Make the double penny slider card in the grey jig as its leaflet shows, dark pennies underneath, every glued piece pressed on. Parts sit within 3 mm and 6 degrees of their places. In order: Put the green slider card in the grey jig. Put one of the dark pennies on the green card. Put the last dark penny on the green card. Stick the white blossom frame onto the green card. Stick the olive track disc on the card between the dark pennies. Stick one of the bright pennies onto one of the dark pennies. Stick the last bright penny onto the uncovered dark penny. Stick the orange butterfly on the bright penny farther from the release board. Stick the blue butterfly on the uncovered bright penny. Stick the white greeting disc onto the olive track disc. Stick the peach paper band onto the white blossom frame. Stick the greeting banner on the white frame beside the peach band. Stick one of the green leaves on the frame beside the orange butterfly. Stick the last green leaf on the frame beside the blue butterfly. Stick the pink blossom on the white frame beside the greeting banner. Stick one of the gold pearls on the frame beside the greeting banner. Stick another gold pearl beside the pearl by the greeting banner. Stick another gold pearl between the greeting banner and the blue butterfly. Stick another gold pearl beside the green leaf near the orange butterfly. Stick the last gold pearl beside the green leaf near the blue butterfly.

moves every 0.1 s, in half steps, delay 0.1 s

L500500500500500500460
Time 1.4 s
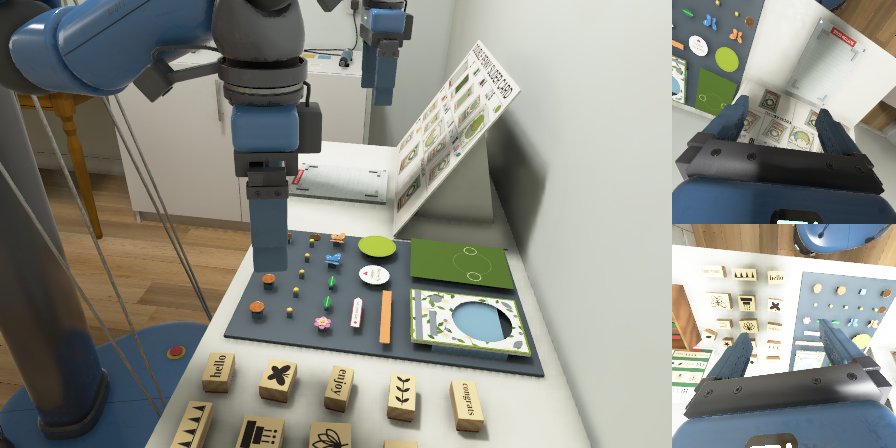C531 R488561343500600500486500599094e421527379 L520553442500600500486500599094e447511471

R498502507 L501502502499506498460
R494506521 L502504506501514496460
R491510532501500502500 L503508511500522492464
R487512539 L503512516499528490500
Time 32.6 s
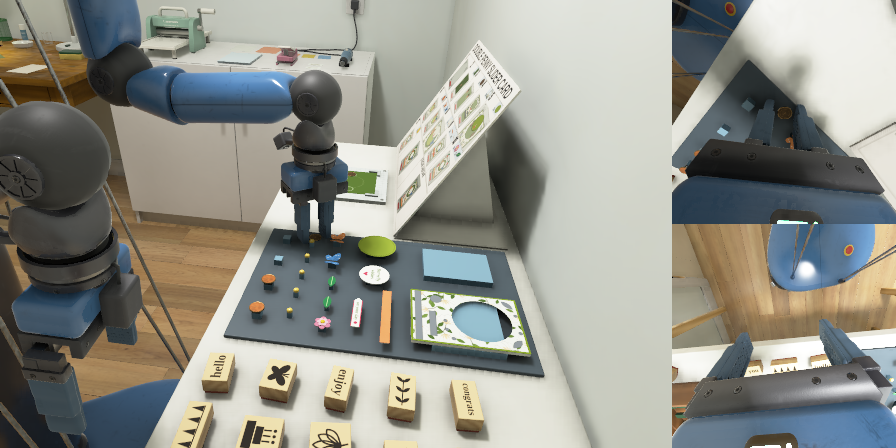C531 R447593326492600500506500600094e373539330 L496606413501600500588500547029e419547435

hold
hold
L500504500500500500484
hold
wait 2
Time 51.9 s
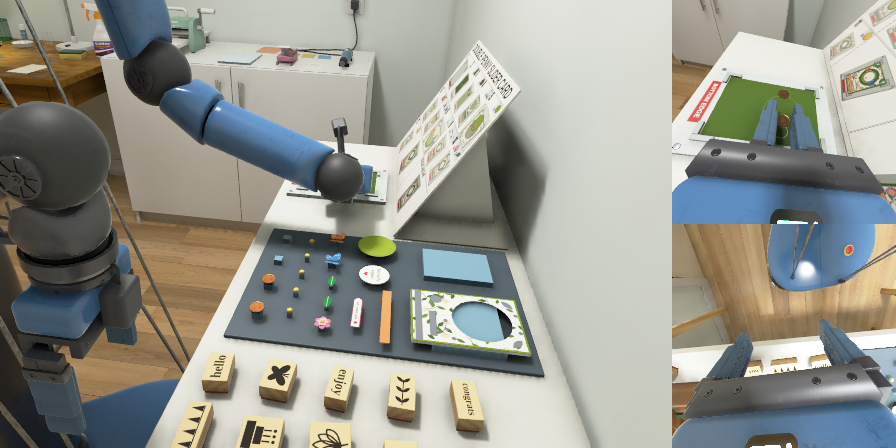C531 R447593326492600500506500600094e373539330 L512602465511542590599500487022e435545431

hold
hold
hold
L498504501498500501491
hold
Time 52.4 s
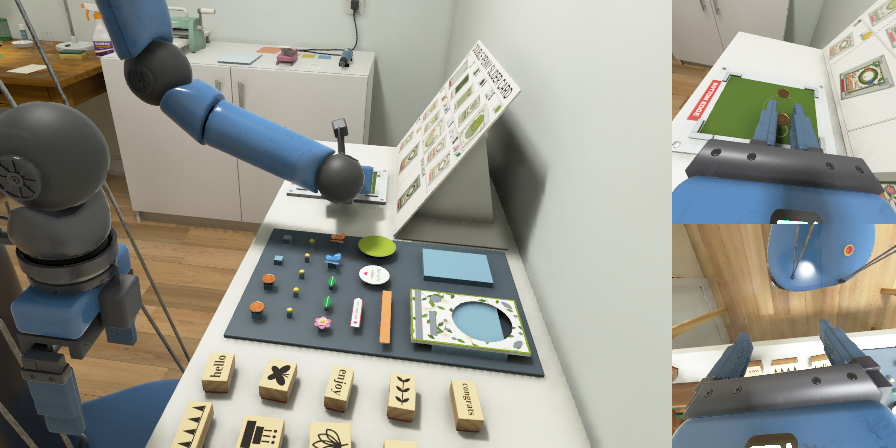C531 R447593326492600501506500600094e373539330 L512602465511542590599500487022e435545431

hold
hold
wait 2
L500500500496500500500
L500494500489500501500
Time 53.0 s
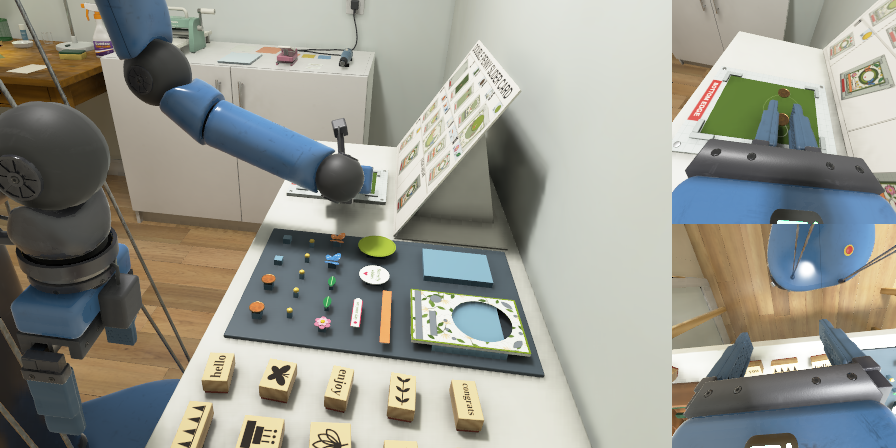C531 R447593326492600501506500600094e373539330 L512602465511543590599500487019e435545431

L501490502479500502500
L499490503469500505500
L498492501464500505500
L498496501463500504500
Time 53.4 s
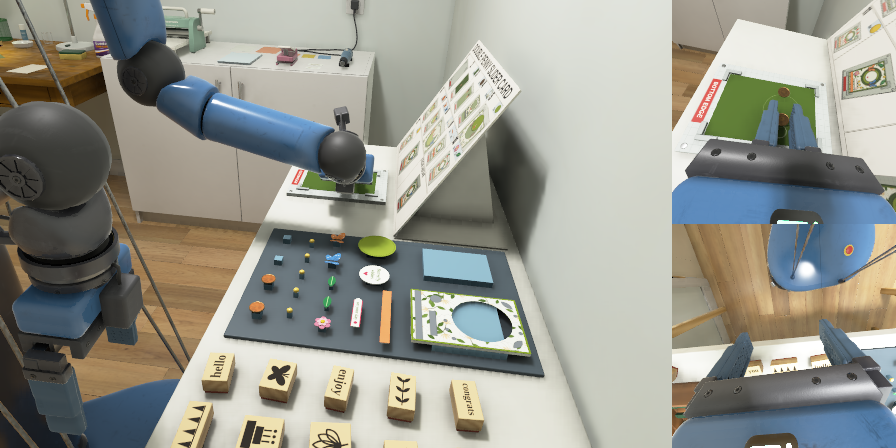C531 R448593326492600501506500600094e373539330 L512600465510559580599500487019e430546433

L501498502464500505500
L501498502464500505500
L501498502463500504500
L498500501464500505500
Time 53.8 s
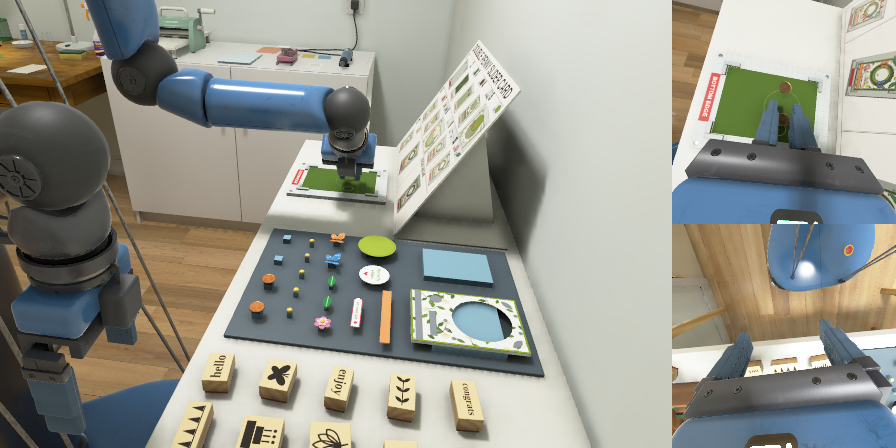C531 R448593326492600501506500600094e373539330 L512599465508579560599500487019e428546435

L498500501464500505500
L500500500463500504500
L500502500464500505500
L502502499464500505500
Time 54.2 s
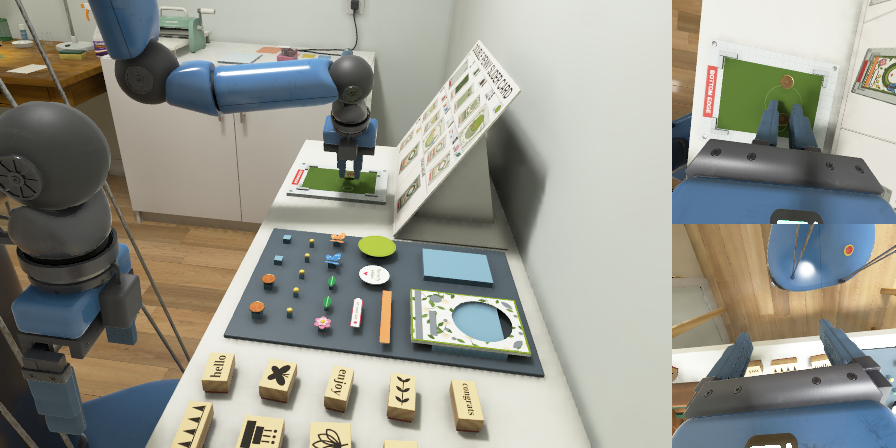C531 R447593326492600501506500600094e373539330 L512600465505593536599500487019e430546437

L502502499464500505500
L500502500464500505500
L499500498463500504500
L499500498463500504500
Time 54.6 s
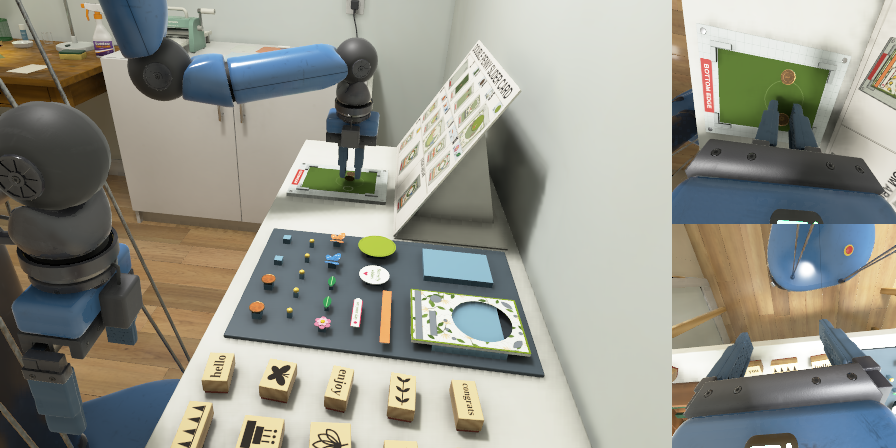C531 R448593326492600501506500600094e373539330 L512600465501600509599500487019e435545441

L499502498464500505500
L499502498463500506500
L499502498464500505500
L499502498464500505500
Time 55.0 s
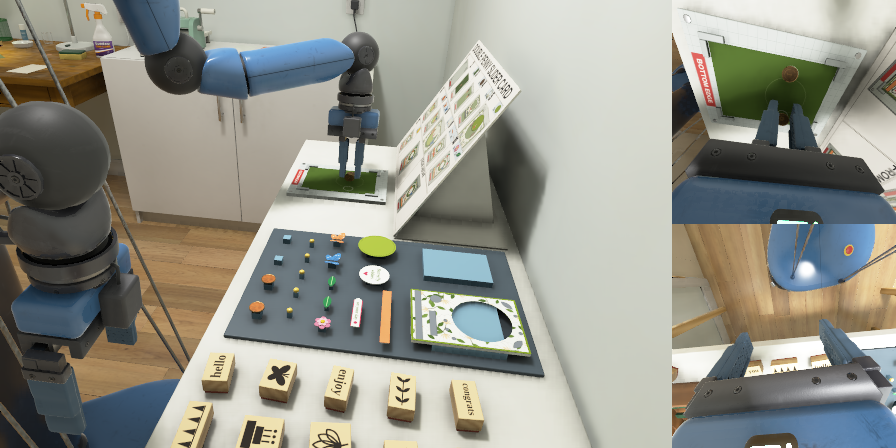C531 R448593326492600501506500600094e373539330 L512601464497598480599500487019e441543446

L500500496464500505500
L500500496463500504500
L499502498463500504500
L499502498464500505500
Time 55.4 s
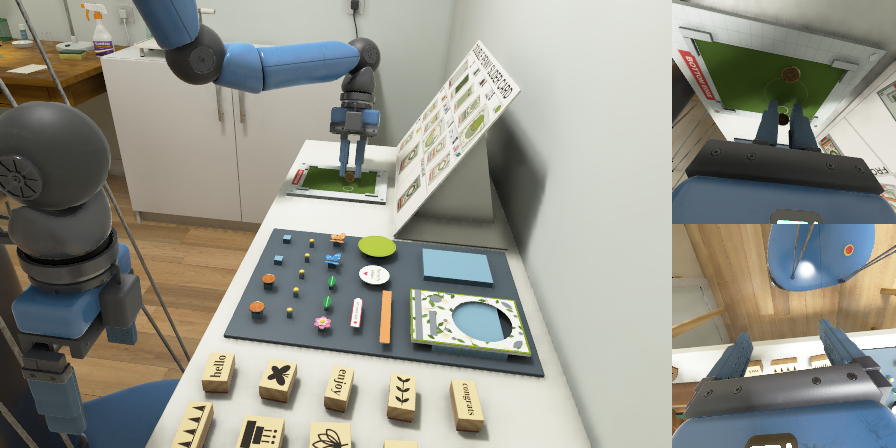C531 R448593326492600501506500600094e373539330 L512601464494589454599500487019e447540453

L500502496464500505500
L500502496466500504500
L499504498477498503500
L499506498488498502500
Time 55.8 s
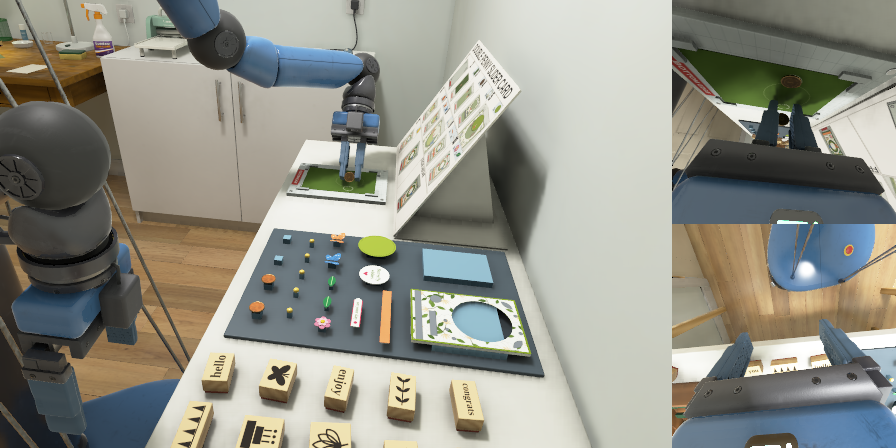C531 R448593326492600500506500600094e373539330 L512602463491573432599500487019e454535461

hold
hold
hold
hold
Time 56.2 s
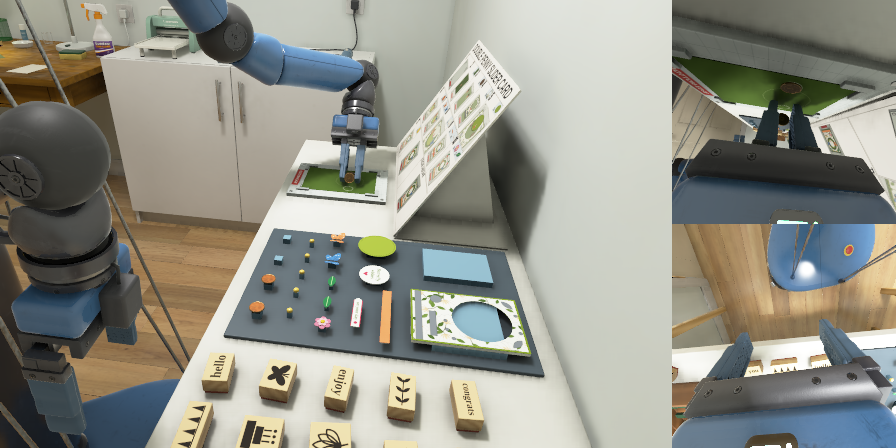C531 R447593326492600500506500600094e373539330 L512602463491571430599500488019e455534462

hold
hold
L500500500500500500510
L500500500500500500503
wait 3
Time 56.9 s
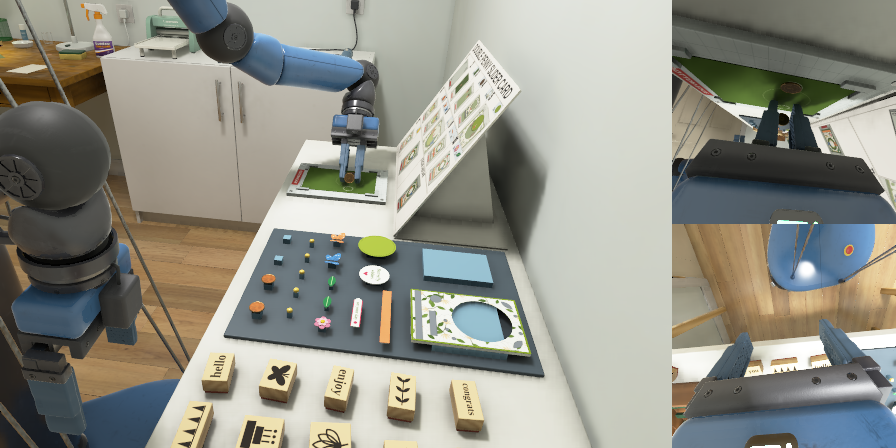C531 R448593326492600500506500600094e373539330 L512602463491571430599500488023e455534462

hold
hold
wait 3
L498500496509502500504
L499498494519502497500
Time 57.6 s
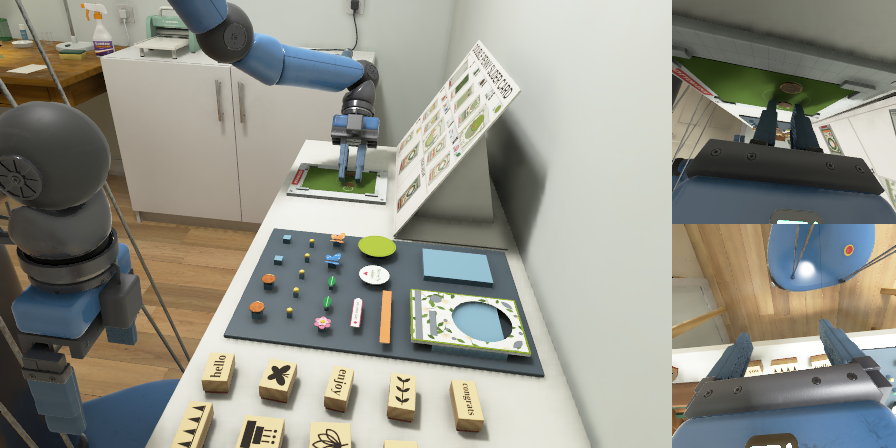C531 R448593326492600500506500600094e373539330 L512602463491573432599500487022e454535461

L499498494528500497500
L499500498534500496500
L500502500536500495500
L500502500536500495500
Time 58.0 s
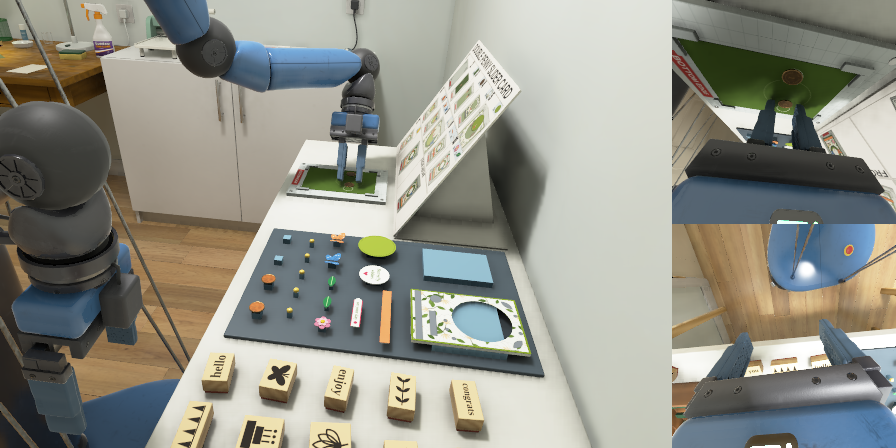C531 R447593326492600500506500600094e373539330 L512602462494587452599500487027e446540452

L500504500536500495500
L501504502536500495500
L501504502534500496500
L500506500534500496500
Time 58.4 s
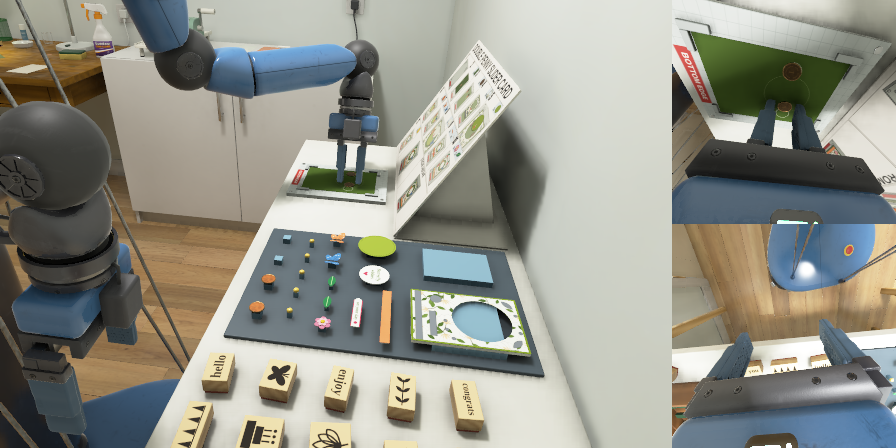C531 R448593326492600500506500600094e373539330 L512603462497597477599500487027e440543446

L498508501537500496500
L499506503534500496500
L500506500520500496500
L500508500
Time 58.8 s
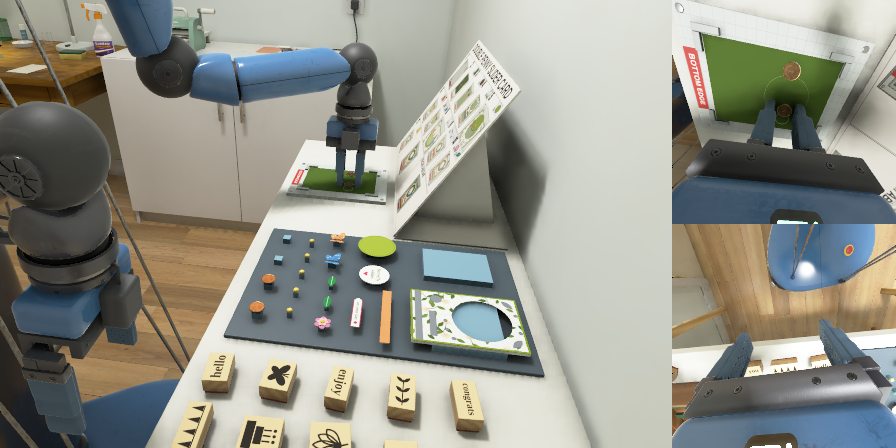C531 R448593326492600500506500600094e373539330 L512605462500600500599500487027e435545441

hold
hold
L500506500500500500486
hold
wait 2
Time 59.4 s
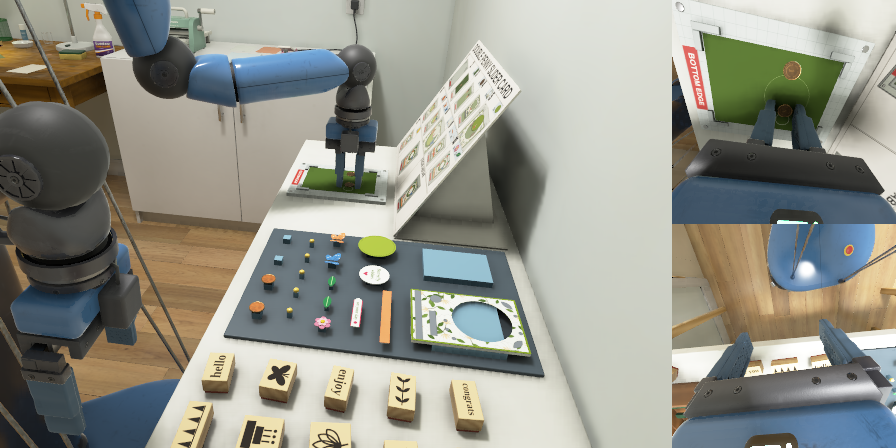C531 R447593326492600501506500600094e373539330 L512605462500600500599500487024e435545441

hold
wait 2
L500506500498500501504
hold
hold
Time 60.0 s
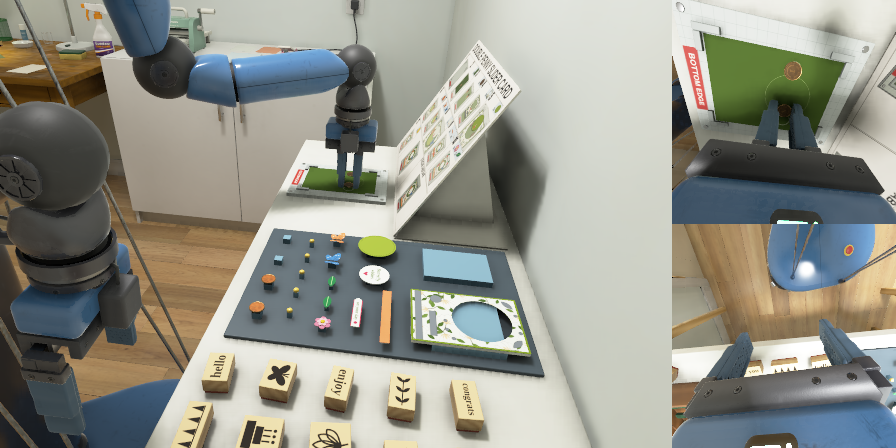C531 R447593326492600501506500600094e373539330 L512605462500600500599500487019e435545441

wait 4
L501500497
L501496493
L499496485
L497498477500500500500
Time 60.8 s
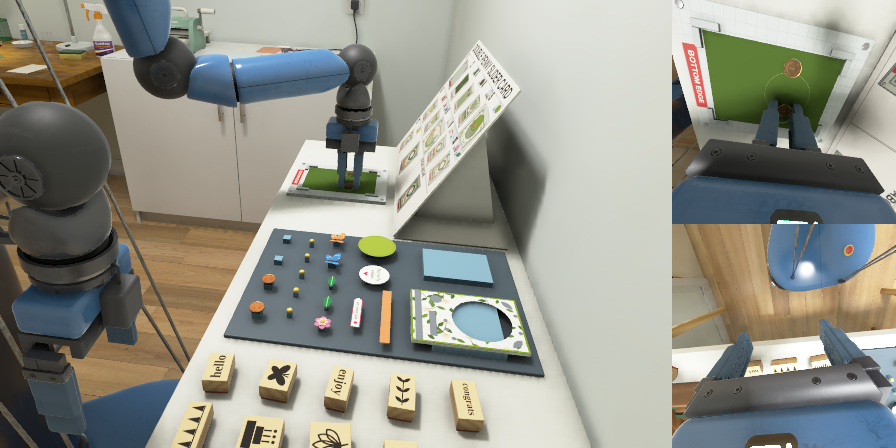C531 R448593326492600500506500600094e373539330 L512604461500600500599500487019e434545441

L498502483
L499504494
L499504498
hold
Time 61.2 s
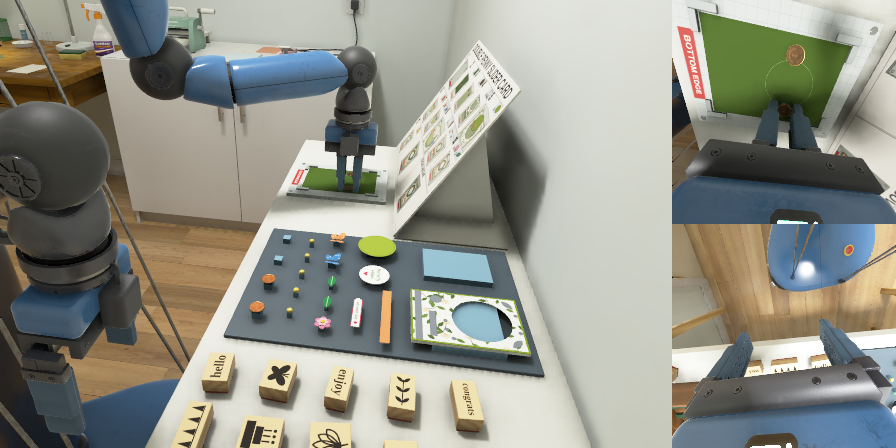C531 R447593326492600501506500600094e373539330 L511605458500600500599500487019e434545440

hold
L500502500500500500510
L500502500500500500507
hold
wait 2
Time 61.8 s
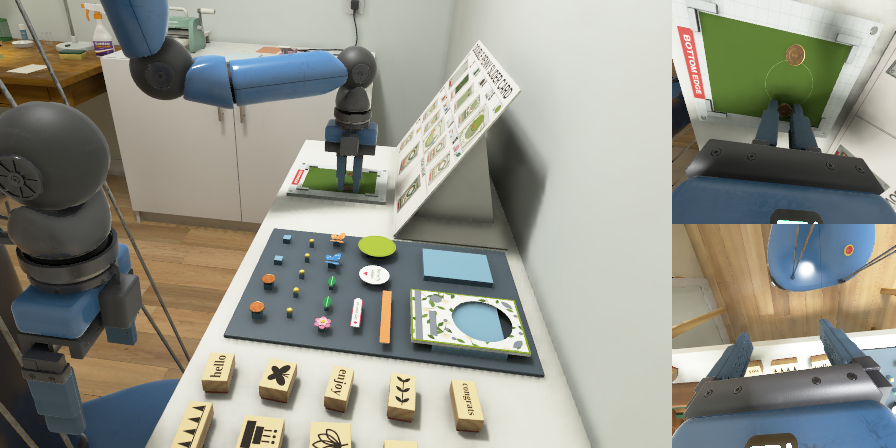C531 R447593326492600501506500600094e373539330 L512605458500600500599500487025e434545440

hold
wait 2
L501478488500500500540
L506454472
L514450445501500502500
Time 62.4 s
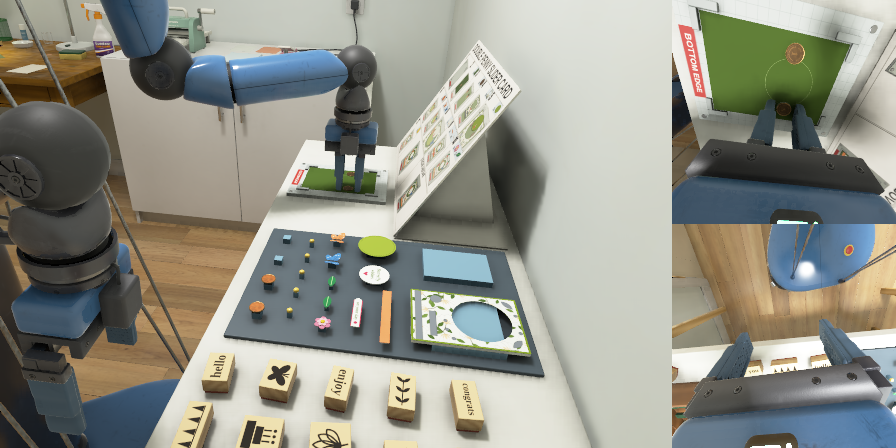C531 R448593326492600500506500600094e373539330 L512601457500600500599500487026e434545439

L519456420499500503500
L523468406499500503500
L525476401
L524482397499500503500
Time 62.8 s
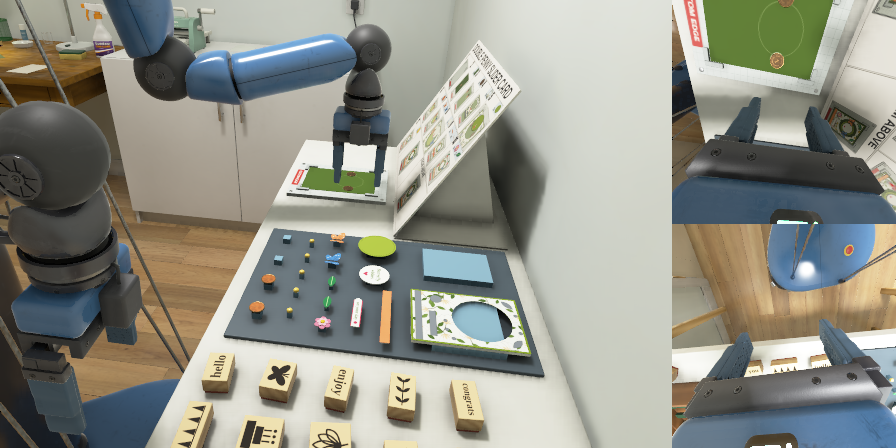C531 R447593326492600500506500600094e373539330 L516593439499600501599501487066e438544436

L526486396
L526492396
L527496397500500500500
L527500397
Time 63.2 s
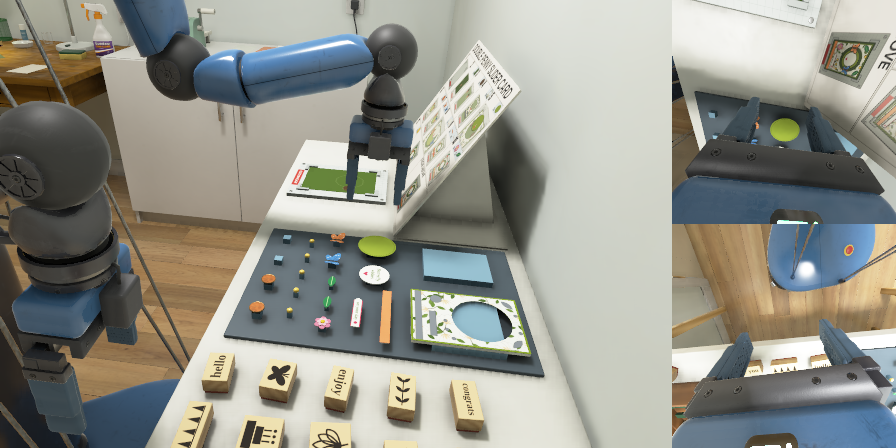C531 R448593326492600500506500600094e373539330 L522590415498600501599502487066e447541429

L527504397
L529508396
L529510396499500498500
L530512398498500496500
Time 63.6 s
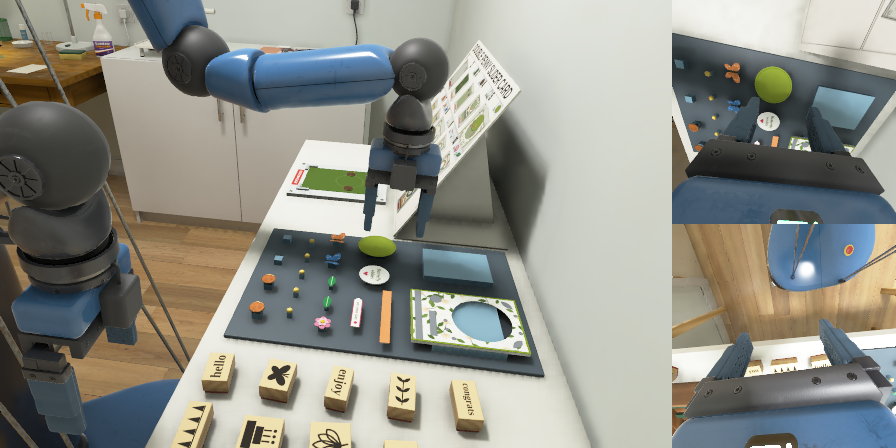C531 R448593326492600500506500600094e373539330 L528592392497600501599503487066e457536419

L531514400
L529516405
L524520417498500496500
L517526439
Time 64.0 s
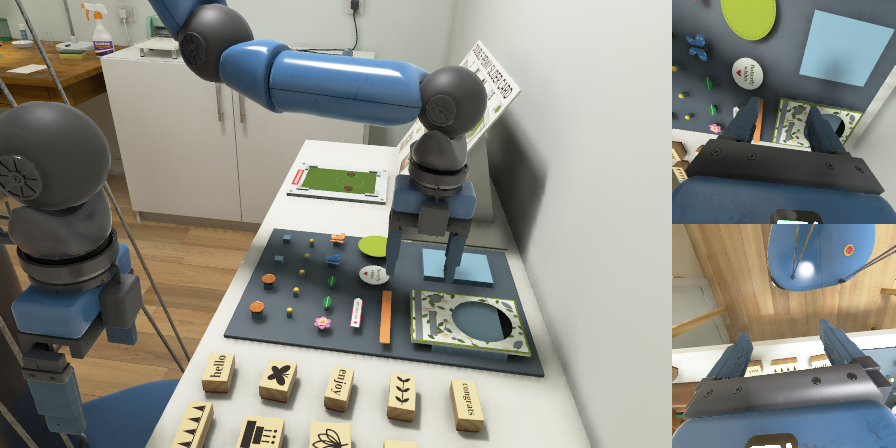C531 R448593326492600500506500600094e373539330 L535595371499600501599501487066e467526407

L512528462
L508524485497500499500
L503520496
L501514502
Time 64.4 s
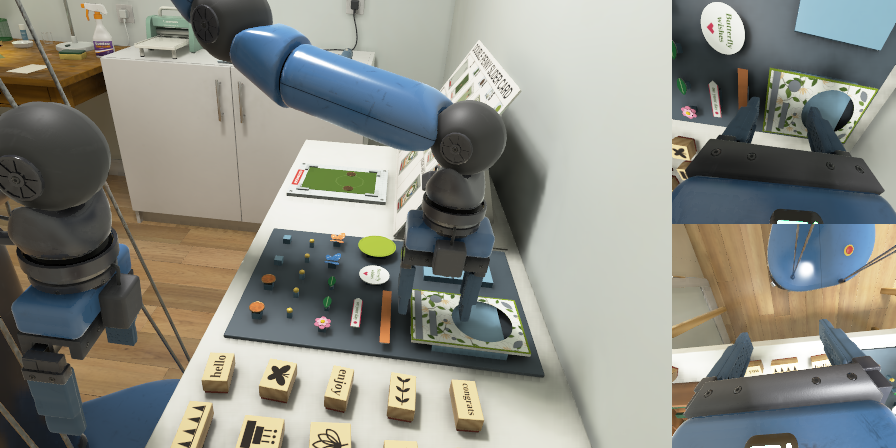C531 R448593326492600500506500600094e373539330 L537601363500600500599500487066e471520403

L501508502
hold
hold
hold
